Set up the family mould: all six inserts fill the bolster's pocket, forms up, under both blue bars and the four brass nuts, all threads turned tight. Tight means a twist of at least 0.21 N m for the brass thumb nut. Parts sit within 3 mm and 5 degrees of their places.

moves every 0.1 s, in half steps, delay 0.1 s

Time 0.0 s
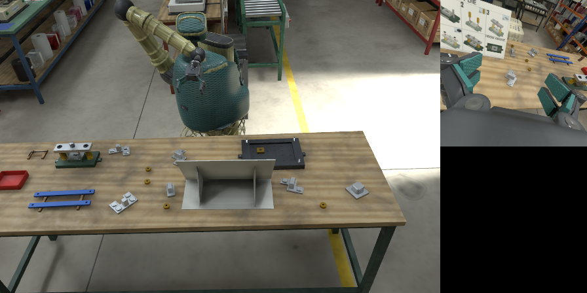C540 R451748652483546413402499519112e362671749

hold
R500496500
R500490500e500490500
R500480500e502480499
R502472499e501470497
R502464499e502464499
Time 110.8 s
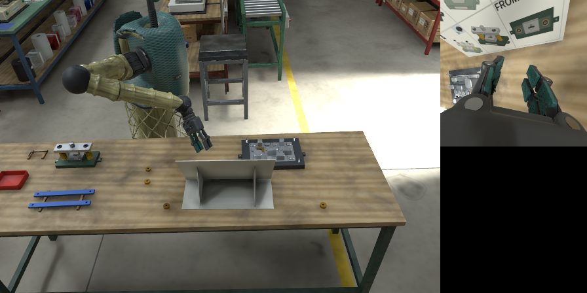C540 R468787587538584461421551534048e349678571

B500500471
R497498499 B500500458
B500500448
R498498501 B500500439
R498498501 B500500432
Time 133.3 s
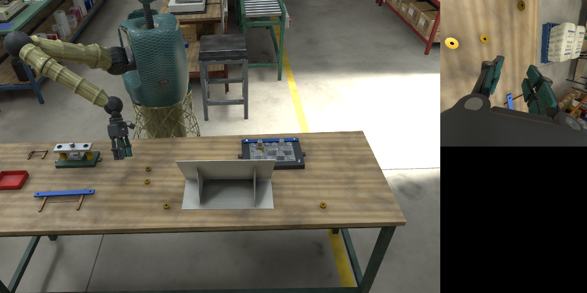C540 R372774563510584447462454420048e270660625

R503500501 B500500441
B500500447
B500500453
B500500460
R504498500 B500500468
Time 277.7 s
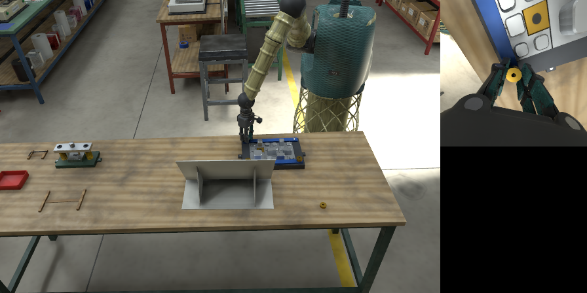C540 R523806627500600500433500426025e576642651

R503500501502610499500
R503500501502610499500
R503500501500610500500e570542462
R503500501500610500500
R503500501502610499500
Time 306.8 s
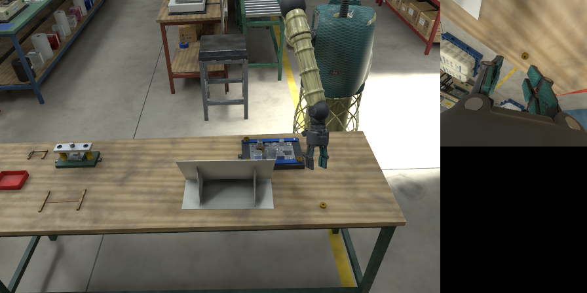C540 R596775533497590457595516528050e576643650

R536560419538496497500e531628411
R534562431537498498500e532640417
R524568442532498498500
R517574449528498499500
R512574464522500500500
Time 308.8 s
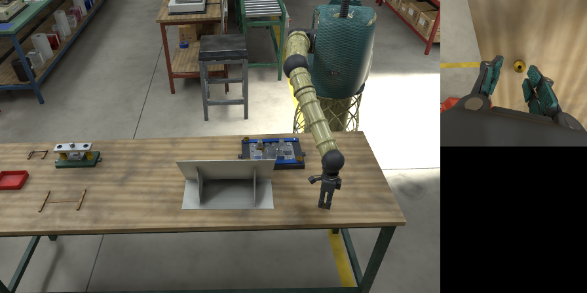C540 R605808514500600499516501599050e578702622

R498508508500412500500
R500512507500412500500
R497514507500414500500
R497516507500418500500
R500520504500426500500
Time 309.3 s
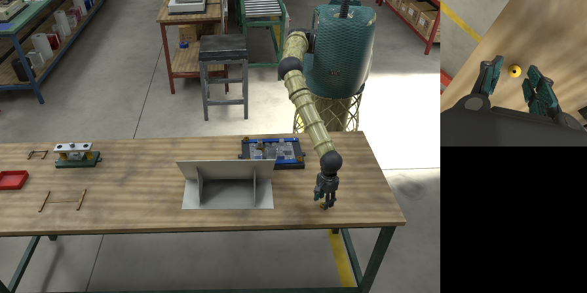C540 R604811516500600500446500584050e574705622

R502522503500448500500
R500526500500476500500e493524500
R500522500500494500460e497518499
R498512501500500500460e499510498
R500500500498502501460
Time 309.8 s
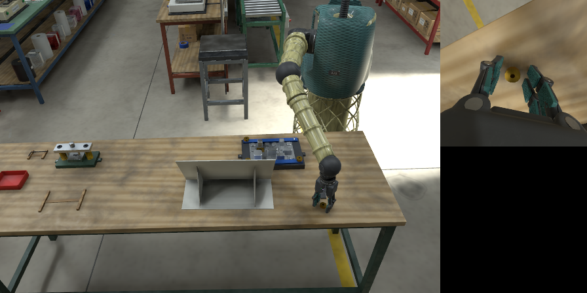C540 R604817516500600500422500563050e572710622

hold
hold
R500500500500500500460
R500500500500500500471
hold
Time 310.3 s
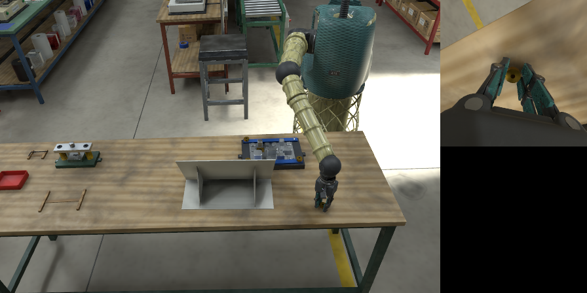C540 R604817516500600499423500564027e572710622

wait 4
R500502500
hold
hold
R500478500
R500450500
R500412500493494500500
R500390504484488501500
R495376508466482503500e440378551
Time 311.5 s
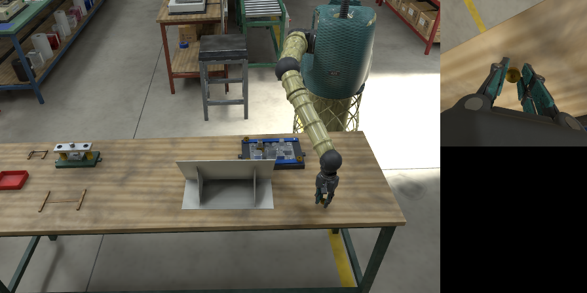C540 R604807516500600497422502562027e570702624

R493380514453478504500e434364567
R488386522447476506500e447356577
R488394529446476509500e474358581
R488402544453474512500e498362582
R484408560463472517500e519364585
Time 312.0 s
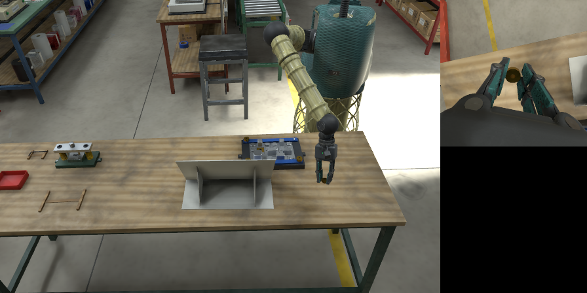C540 R601774521499588452409520538027e558658646

R478418576476470522500e517382585
R474432593493468526500
R472450604503470527500
R469468611507472526500
R472482616507472526500e468450580
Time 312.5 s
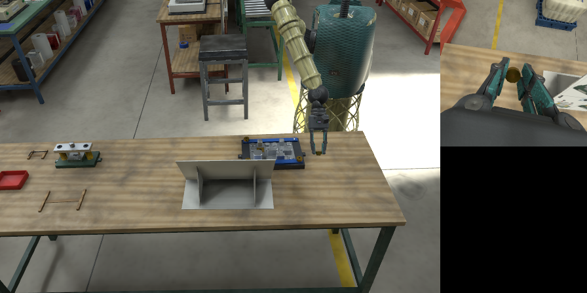C540 R595756542498580439401505511027e559636665

R476492618508474523500e471456576
R477502620507476522500e478460573
R477512620509476521500e482464569
R479522618510478520500e484472560
R481528617514480517500e489476553
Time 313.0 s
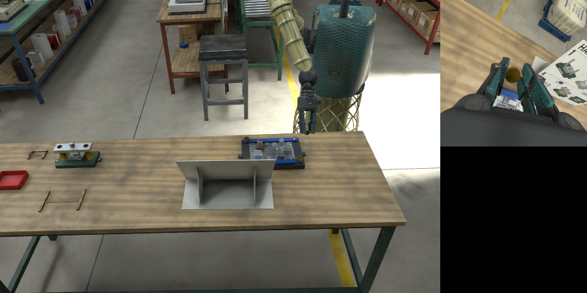C540 R589754575496582443402485486027e553623686

R482536616520480516500
R486544614528480513500
R488552610535480510500e483498518
R490562606540482507500e439528506
R487574601544480502500
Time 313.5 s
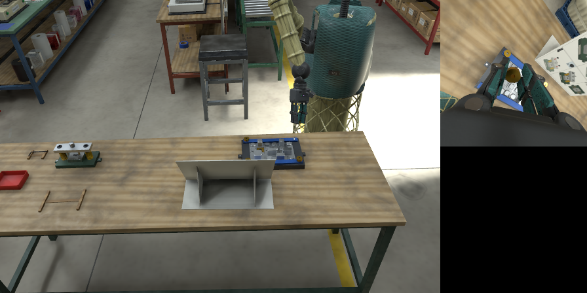C540 R584765609495592462410479461027e548620698

R489586593545480499500
R496596579544480498500
R500604559537482498500
R501598538527486497500
R499578520515490497500
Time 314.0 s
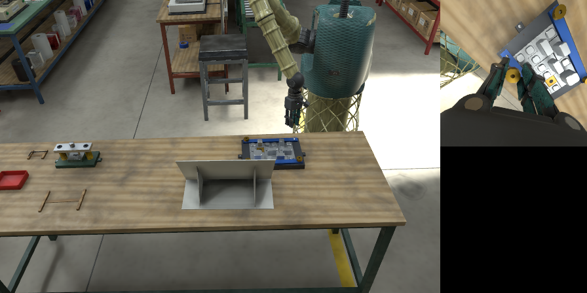C540 R583787629499600493418495443027e533634688

R498548508506494498500
R499520503
hold
R503498501
hold
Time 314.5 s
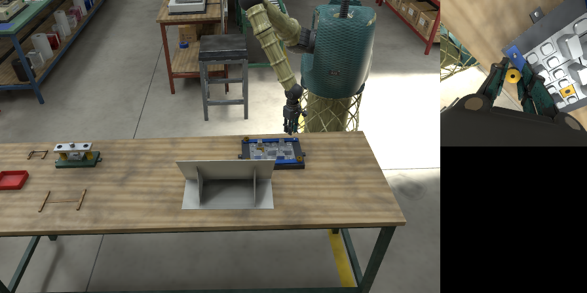C540 R582799632501600500421500438027e532642679

hold
hold
R502500496
R507502493
R509504492
R509504492
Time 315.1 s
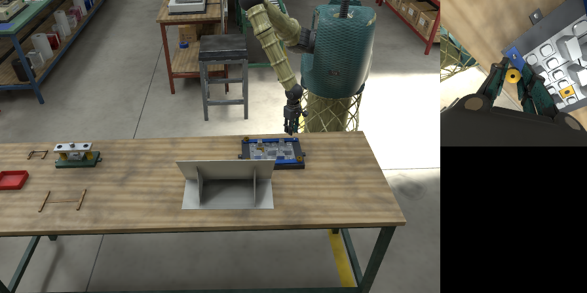C540 R583799631501600500421501438027e532642678

R509502492
R507502493
R507502493
R509502492
R508502490
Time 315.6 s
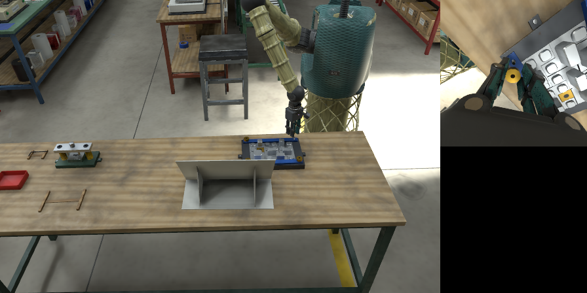C540 R585800629501600500421501438027e534643676

R508502490
R507504493
R507506496498500501500
R505508497
R503508498
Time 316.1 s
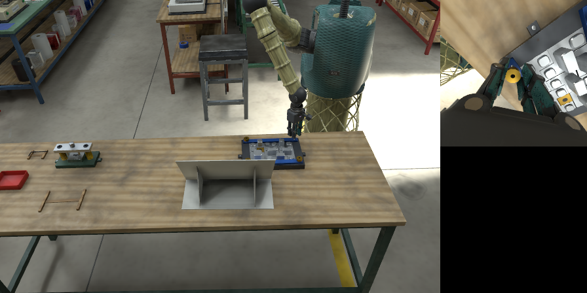C540 R587801627501600500421500438027e536644673

R502510499e496510491
R500512500e496510491
R500512500e502508492
R500498500
hold
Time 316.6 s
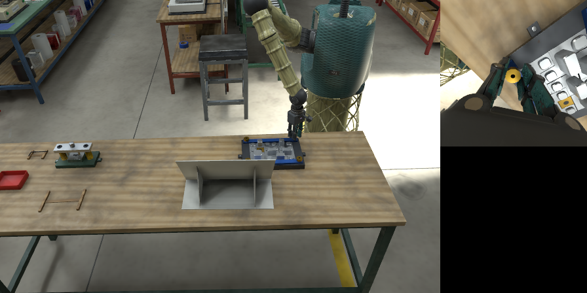C540 R587803626500600499421500438027e537645671

R500500500
hold
hold
hold
hold
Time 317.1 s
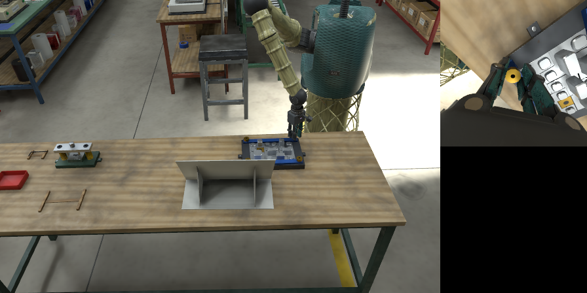C540 R587803626500600499421500438027e537645671

R500496500
R500492500
R501494502
R504498502503500501500
R504504502
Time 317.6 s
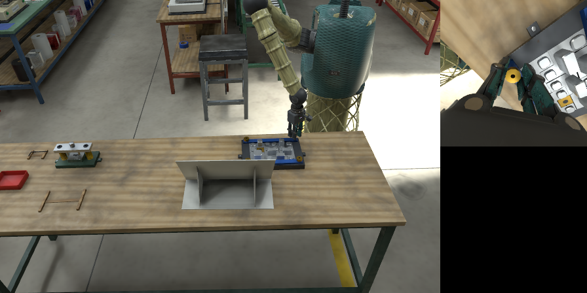C540 R587802627500600499421500439027e536645672

R503508501
R501510502
R501510502
R500510500
R500506500
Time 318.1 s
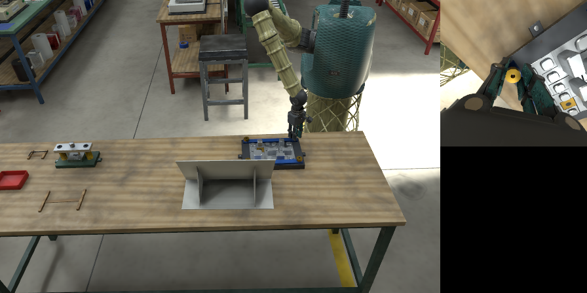C540 R588805627500600500421500438027e537646670

hold
hold
R500502500500544500504
R500502500500590500500
R503502501500610500500
R503504501500610500500
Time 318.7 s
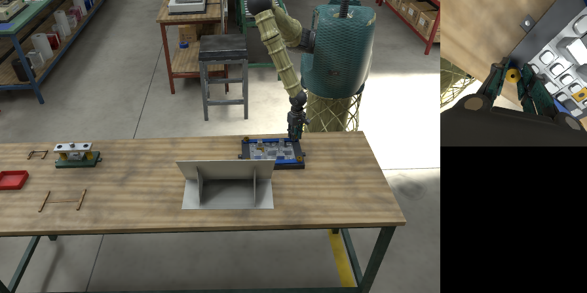C540 R587805627501600500406501467027e543643668

R504504500502612499500
R506504501502610499500
R507504500500610500500
R507502500500612500500
R508502497500612500500
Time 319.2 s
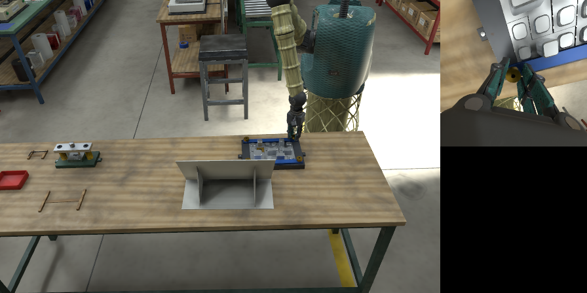C540 R587805627500600500423500564027e564635663

R508502497500612500500
R507502496499614498500
R507502496499612498500
R507502496499612498500
R507502496500612500500
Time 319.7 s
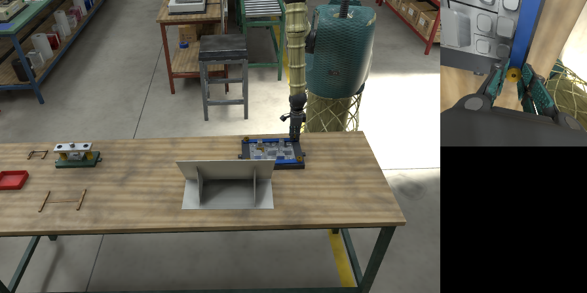C540 R587805627500600501517499599027e581632660

R507502496500612500500
R506502494500612500500
R506502494499612498500
R506502494499610498500
R506502494500612500500
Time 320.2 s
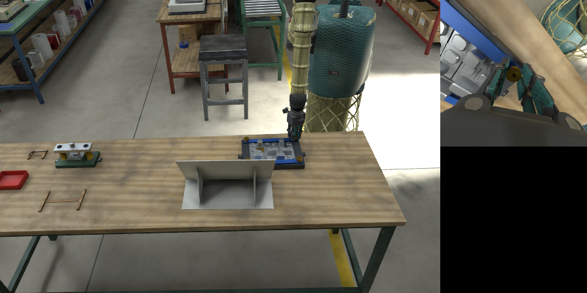C540 R587805628500600501594500535027e592632658

R506502494500612500500
R506502494500612500500
R506502494500610500500
R506502494498612501500e555508489
R506502494498612501500e562510489
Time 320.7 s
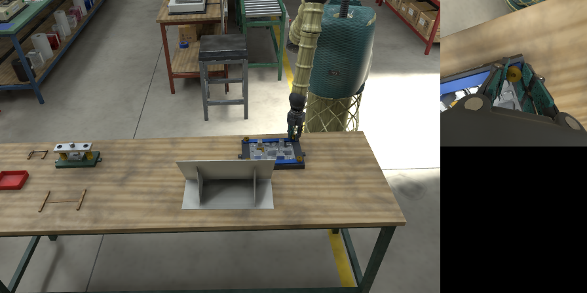C540 R587806628500600501578500438027e603632657

R505502492500606500500e545510492
R503502493500602500500e517506496
R503502493499598498500e502502499
R503502493499598498500e496502498
R504502495500596500500e490500499
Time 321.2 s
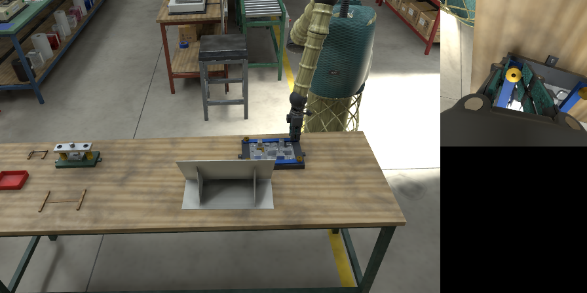C540 R587806628500600501483501401027e613634655

R504502495500596500500e487500499
R504502495499598498500e493500500
R504502495499598498500e490500499
R504502495499596498500e486500500
R504502495499596498500e492500498
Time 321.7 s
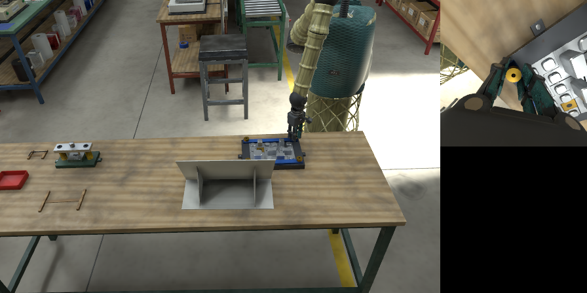C540 R587806627500600501412500452027e613634655

R504502495499598498500e493500500
R504502495500576500510e490500499
R505502497500538500507
R503502498499486498500
R500500500499434498500
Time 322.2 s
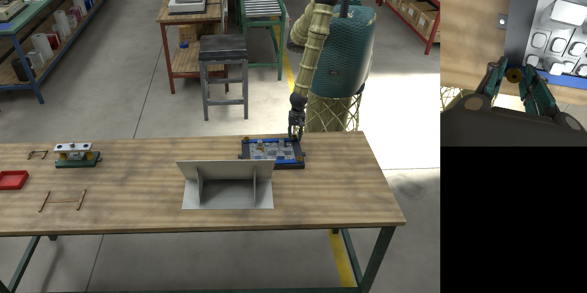C540 R588806627500600501401500512034e613634655

R498500501497400499500
R500500500498390501500
R502498499500390500500
R503498501500390500500
R501500502500390500500
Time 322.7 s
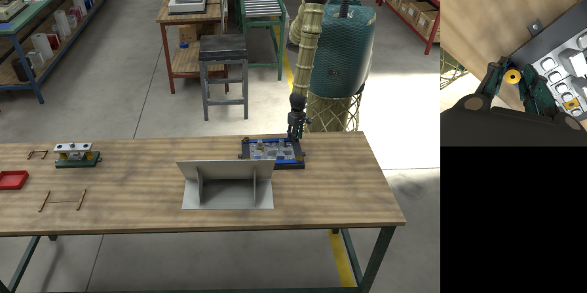C540 R588806627500600500425500433034e601632656

R498500501500390500500
R500500500500390500500
R502500499498390501500
R502498499498390501500e452500507
R500498500500392500500
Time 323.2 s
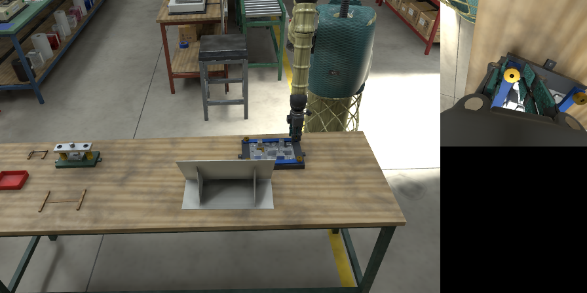C540 R588806627500600500530500404035e588632658

R499498498500390500500
R499498498500390500500
R502498499500390500500
R500498500500392500500
R499498498497390499500
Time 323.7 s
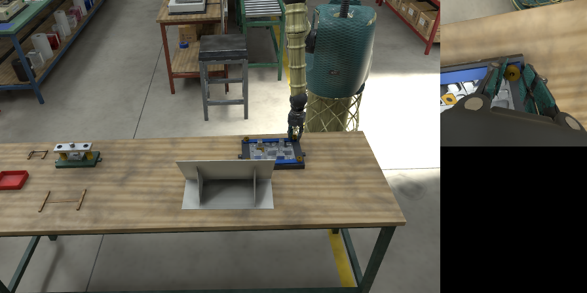C540 R588806627500600501594500467035e577633660

R500500500499390498500
R503500501500390500500
R500500500498390501500
R500500500498390501500e417528518
R501498502500390500500
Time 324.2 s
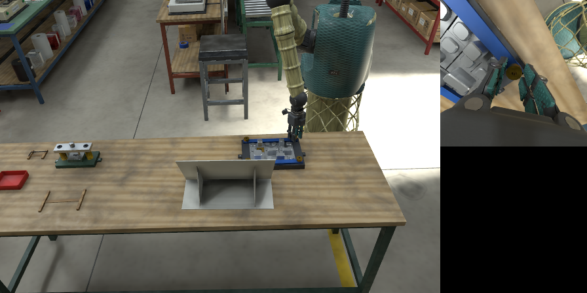C540 R588806627500600500576500565034e560636663

R498500501500392500500
R500500500500392500500
R502500499498390501500
R502500499498388501500e436538515
R500498500500390500500
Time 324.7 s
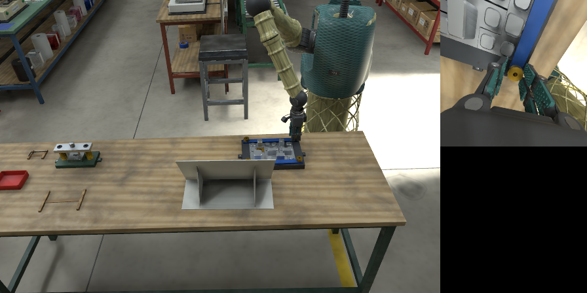C540 R588806627500600500483500599035e538646668

R499500498499394498500
R500500500499394498500e458530513
R503498501500394500500e460530512
R501500502498396501500
R500500500500394500500e470524510
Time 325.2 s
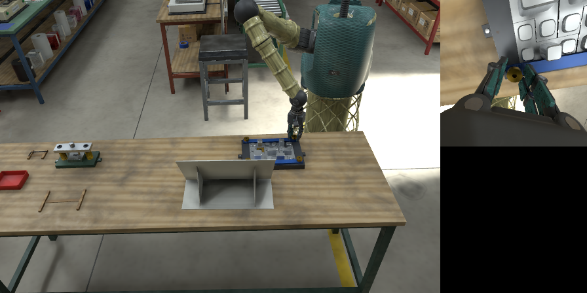C540 R588805627500600500404500529034e524656672

R500500500500394500500
R503500501500394500500e474524507
R501500502500404500487
R500498500500442500500
R500498500500480500500
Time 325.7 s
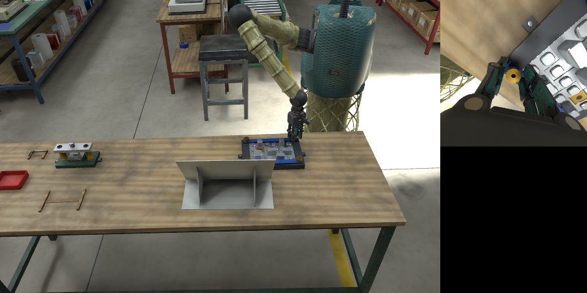C540 R588805627500600501419501441027e518661674

R501500497
hold
R501500497497500499494
hold
hold
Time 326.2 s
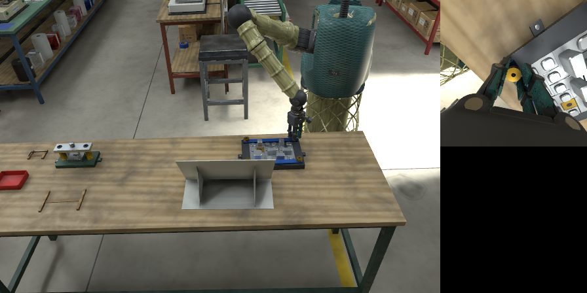C540 R587805627500600500422500438026e518661675

R502500496500502500500
hold
hold
R502500496500544500500e505494497
R502500496500588500500
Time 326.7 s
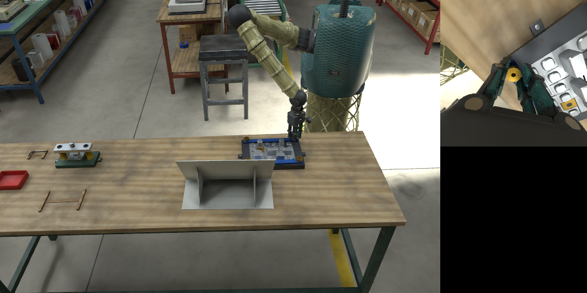C540 R587805627500600500419500441026e518661675

R502500496500604500500e522480493
R502500496500606500500
R502500496500608500500e528476491
R503500498500610500500e531474489
R503500498498610501500e534472490
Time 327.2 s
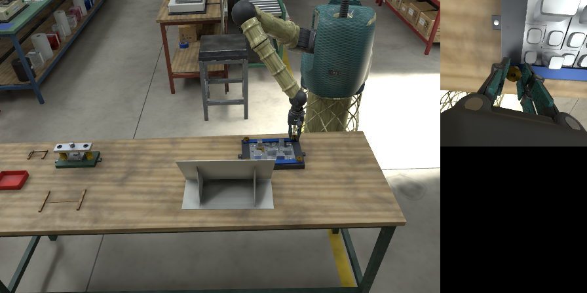C540 R587805627500600501405500532025e523656673

R504500495498608501500
R504500495500608500500
R504500495500608500500e548468486
R504500495500610500500
R504500495500612500500
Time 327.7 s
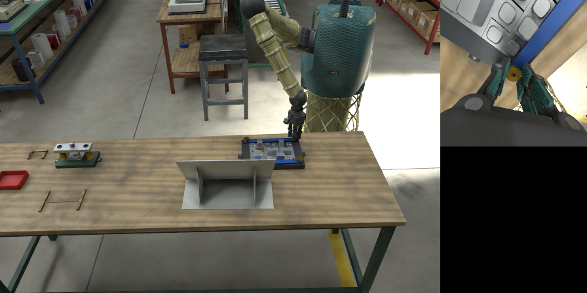C540 R587805627500600501475499597025e534649670

R504500495500614500500e572460482
R504500495498614501500
R504500495498614501500e588462481
R504500495500614500500
R504500495500614500500
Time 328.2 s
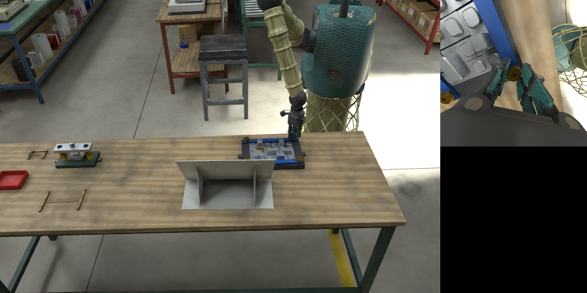C540 R587806628500600501570499571025e552639665

R504500495500614500500
R504500495500614500500
R504500495500614500500
R504500495500614500500
R504500495500614500500
